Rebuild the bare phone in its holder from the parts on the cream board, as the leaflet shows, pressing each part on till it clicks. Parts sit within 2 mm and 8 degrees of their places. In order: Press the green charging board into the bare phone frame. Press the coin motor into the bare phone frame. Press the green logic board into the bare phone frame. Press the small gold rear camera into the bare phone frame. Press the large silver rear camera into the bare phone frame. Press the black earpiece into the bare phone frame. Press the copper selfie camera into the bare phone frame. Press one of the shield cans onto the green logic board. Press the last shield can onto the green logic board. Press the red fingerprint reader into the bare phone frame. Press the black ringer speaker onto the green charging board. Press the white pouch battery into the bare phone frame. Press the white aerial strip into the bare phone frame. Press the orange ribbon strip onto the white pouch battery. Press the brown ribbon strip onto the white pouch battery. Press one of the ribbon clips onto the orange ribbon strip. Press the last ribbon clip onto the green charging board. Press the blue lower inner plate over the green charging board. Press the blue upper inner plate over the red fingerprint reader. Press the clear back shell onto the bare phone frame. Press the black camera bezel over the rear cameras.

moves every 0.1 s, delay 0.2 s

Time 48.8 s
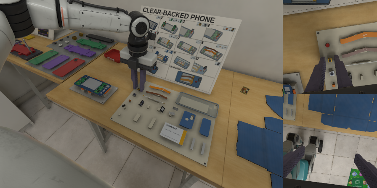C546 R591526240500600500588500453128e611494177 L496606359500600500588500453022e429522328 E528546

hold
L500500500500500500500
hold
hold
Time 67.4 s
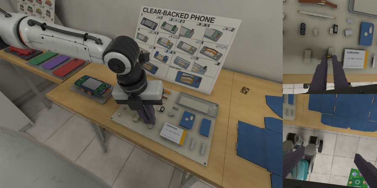C546 R591526240500600500588500453128e611494177 L507604314525597509594479473013e418527326 E528546

L500505500514510507500
L500504500513509507500
L500502500509506505500
L500501500505503502500
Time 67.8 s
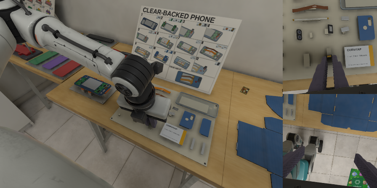C546 R591526240500600500588500453128e611494177 L508606314518595524590494458013e427525328 E528546

L500503500
L500505500
L500506500
L500506500499500501507
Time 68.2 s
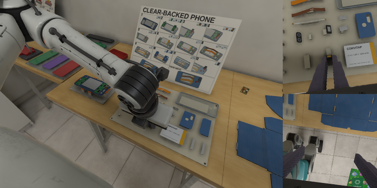C546 R591526240500600500588500453128e611494177 L508606314516594530589500454013e433524329 E528546

hold
hold
hold
hold
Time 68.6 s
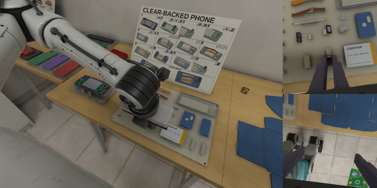C546 R591526240500600500588500453128e611494177 L508606314515594530589501454013e434524329 E528546

hold
hold
hold
hold
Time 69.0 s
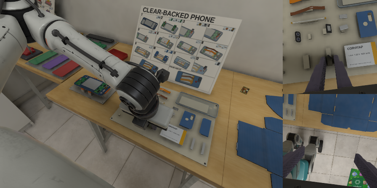C546 R591526240500600500588500453128e611494177 L508608314515594530589500454020e433525329 E528546

L500499499
L499496499
L499493498
L498492497
L499494498500501500500
L500497500500503501500e499494499
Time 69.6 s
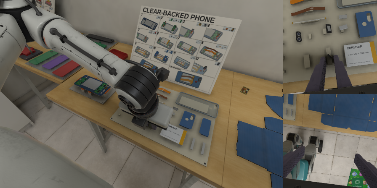C546 R591526240500600500588500453128e611494177 L507606313515594529589500454020e433524329 E528546

L500498500500508503500
L500497500499513505500
L500497500499516506500
L501497500499516506500
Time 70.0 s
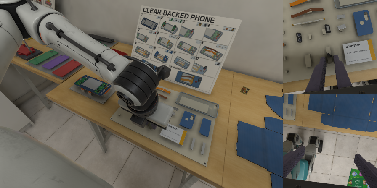C546 R591526240500600500588500453128e611494177 L507604313515595528584503446020e432522328 E528546

L501496500499516506500
L500496501499516506500
L500496501499516506500
L500495501499516505500
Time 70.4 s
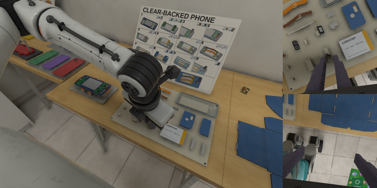C546 R591526240500600500588500453128e611494177 L507602313512597523568509427020e432520328 E528546

L500495503499516505500
L500496504498516505500e498496499
L501498505498516505500e501496499
L501500504498516504500
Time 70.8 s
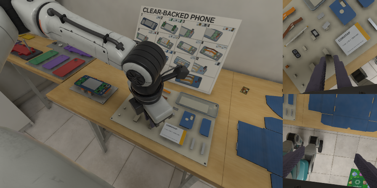C546 R591526240500600500588500453128e611494177 L507601314510598519550512414020e432520328 E528546

L501501504498516504500
L500501504498516504500
L500502502498517504500
L501503502498517503500
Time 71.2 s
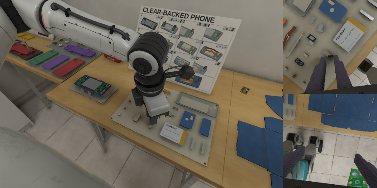C546 R591526240500600500588500453128e611494177 L508600316508599514527511404020e432519328 E528546

L501502501498516503500
L500502501498516503500
L500502501498517503500
L500502500498517503500e504498500
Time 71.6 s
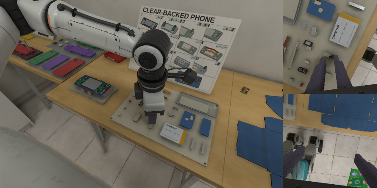C546 R591526240500600500588500453128e611494177 L508601317505599509501509400020e432521328 E528546

L500501500498516503500
L500501500497516502500
L500501500497517502500
L500501500498516502500
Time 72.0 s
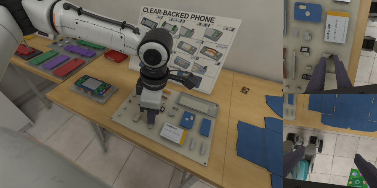C546 R591526240500600500588500453128e611494177 L508602317502600504472504404020e434521328 E528546

L500500500498510501500
L500500500499505500500
hold
hold
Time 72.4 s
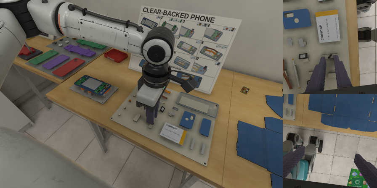C546 R591526240500600500588500453128e611494177 L508602317500600500454500411020e434522329 E528546

hold
L500499500500498501506
L500498500500497501500
L501497500499492501500
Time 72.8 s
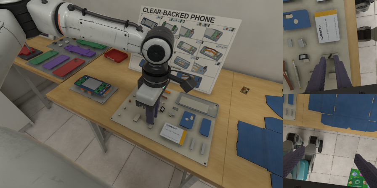C546 R591526240500600500588500453128e611494177 L508602317500600500454500411020e435522329 E528546

L501496500499486502500
L503497499499484503500
L505498499500483504500
L504500499500483504500
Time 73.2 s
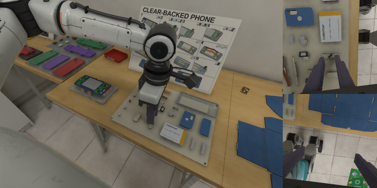C546 R591526240500600500588500453128e611494177 L508601317498600499468498405026e437521329 E528546

L503502500500484503500e510497500
L502503500500484503500
L502503500501484503500
L501503499501484503500
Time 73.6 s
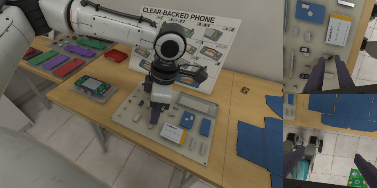C546 R591526240500600500588500453128e611494177 L510601317493600497493497400026e442521329 E528546

L500502500501483504500
L500502500501483504500e508496499
L500502500501485503500
L500501500500490502500
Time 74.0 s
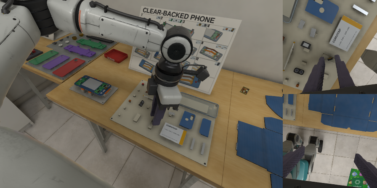C546 R591526240500600500588500453128e611494177 L510602316488599496519499402026e446520329 E528546

L500500500500495501500
L500500500
hold
hold
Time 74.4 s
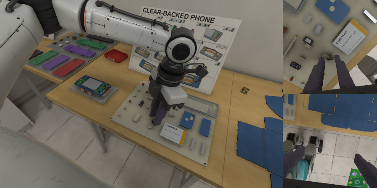C546 R591526240500600500588500453128e611494177 L510603316486599495531500405026e447520328 E528546

L499503500
L499505500500501500500
L499507500
L499508500
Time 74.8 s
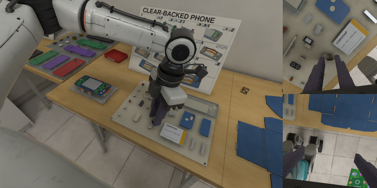C546 R591526240500600500588500453128e611494177 L510604316486599495531500405026e447520329 E528546

L499507500
L499504500
L500502500
hold
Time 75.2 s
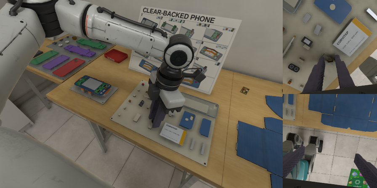C546 R591526240500600500588500453128e611494177 L510606316486599495530500405026e447522329 E528546

hold
L500500500500500500484
hold
hold
hold
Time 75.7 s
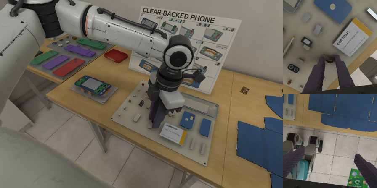C546 R591526240500600500588500453128e611494177 L510607316486599495530500405023e447522329 E528546

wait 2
L500498500
L500496500
L501493500
L501492500
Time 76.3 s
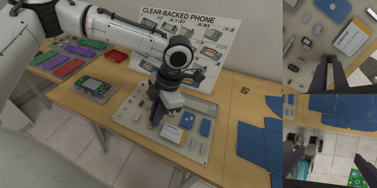C546 R591526240500600500588500453128e611494177 L510606316486599495530500405013e447522329 E528546

L500493500501500500500
L500495500502498499500
L500494501507495496500
L500493502511492493500
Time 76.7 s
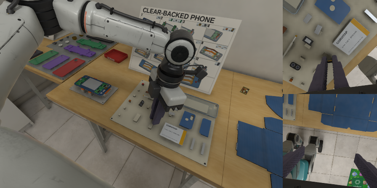C546 R591526240500600500588500453128e611494177 L510603316486599496531501405013e446520329 E528546

L499493504513491492500e486486496
L498494508513491491500e485488496
L498495511512491491500e484492497
L497497513512491490500e485494497
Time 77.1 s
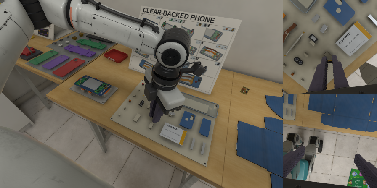C546 R591526240500600500588500453128e611494177 L510600318496599512542513410013e440515327 E528546

L497498515512491490500
L497498516511492489500
L497500517511492489500
L497501518511492489500
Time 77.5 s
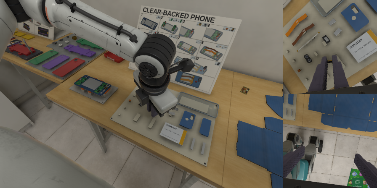C546 R591526240500600500588500453128e611494177 L508599324508595530557520420013e433513326 E528546

L496502517511492488500
L496503515511492487500
L497505513510492487500
L498506510510492487500
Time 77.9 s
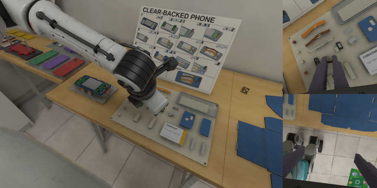C546 R591526240500600500588500453128e611494177 L507599331520586547570521432013e427518326 E528546

L499507507510493487500e498517504
L500507505510494487500e502519504
L500506502510494486500e504525504
L500505500509494485500e503526504
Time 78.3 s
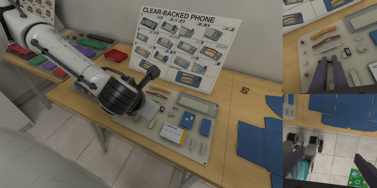C546 R591526240500600500588500453128e611494177 L506602335530573562581516443013e425526328 E528546

L501503501509495485500
Re500500501 L501502500509495485500e502532501
L500502499506497490500
L500501500503499495500e496517498
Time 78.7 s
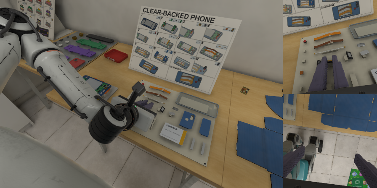C546 R591526240500600500588500453128e611494177 L506604336538556574587504452013e427538329 E528546

hold
hold
hold
hold
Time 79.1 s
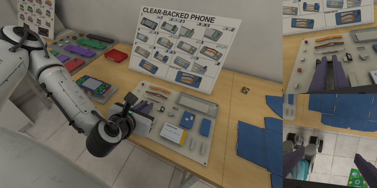C546 R591526240500600500588500453128e611494177 L506605335540550577589500454013e426542329 E528546

L500502500
L500504500
L500504500
L500502500
L500501500
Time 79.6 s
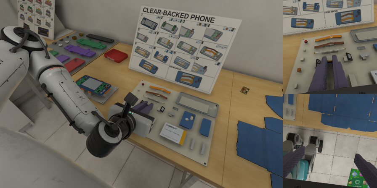C546 R591526240500600500588500453128e611494177 L506605336540550577589500453013e426543329 E528546

L500502500500500500508
hold
hold
hold
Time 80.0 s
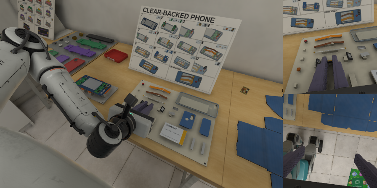C546 R591526240500600500588500453128e611494177 L506606336541550577589500453021e426544329 E528546

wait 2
L499498498
L498498497
L498498497
L499498497
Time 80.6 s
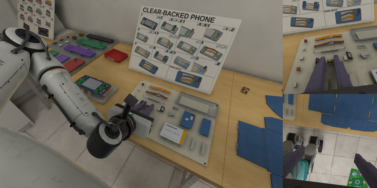C546 R591526240500600500588500453128e611494177 L506606335541550577588500453021e426544328 E528546

hold
hold
hold
L501499503497500502497
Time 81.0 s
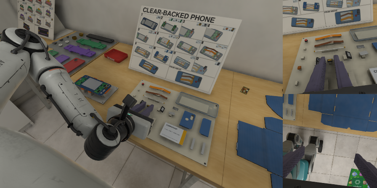C546 R591526240500600500588500453128e611494177 L505605334541550577588500453021e426544328 E528546

L502498505493500504500
L502496506489500506500
L501496505487501509500
L500496503486502510500e493472496
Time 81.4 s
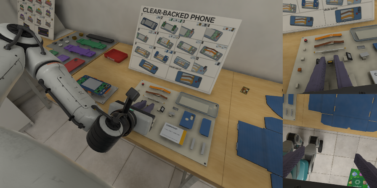C546 R591526240500600500588500453128e611494177 L506604336537559572589500454018e423539328 E528546

L501496502486503511500
L500496501487505512500
L499496500488506512500
L499498500489507511500
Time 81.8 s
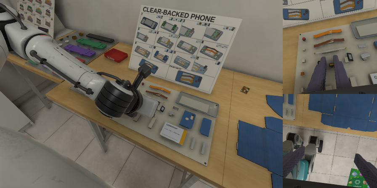C546 R591525240500600500588500453128e611493177 L506602337530575558586504450018e421529327 E528546

L499500500489508511500
L499500500490509511500
L499500499490511511500
L499500499491512511500e508491501
